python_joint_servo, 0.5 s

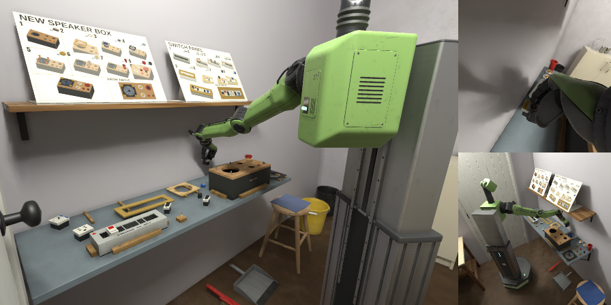R joints 34 51 25 -64 108, 365 -771 885, 22 -22 -95, -70 -72 1, 18, tips 16 30 124, 23 64 125, 7 63 125, -10 43 56. Torso joints 772. Base. Camera 384 550 1271, -11 -96 -25, -99 11 3
arm.servo_j([0.593, 0.891, 0.435, -1.113, 1.893])
arm.gripper.move(0.018)
arm.move_thumb(0.016, 0.030, 0.124)
arm.move_index(0.023, 0.064, 0.125)
arm.move_middle(0.007, 0.063, 0.125)
arm.move_ring(-0.010, 0.043, 0.056)
torso.move(0.772)
base.move(0.000, 0.000, 0.000)

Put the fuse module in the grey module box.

arm.servo_j([0.594, 0.885, 0.412, -1.084, 1.896])
arm.gripper.move(0.003)
arm.move_thumb(0.018, 0.060, 0.111)
arm.move_index(0.021, 0.049, 0.120)
arm.move_middle(0.006, 0.049, 0.119)
arm.move_ring(-0.011, 0.042, 0.056)
torso.move(0.799)
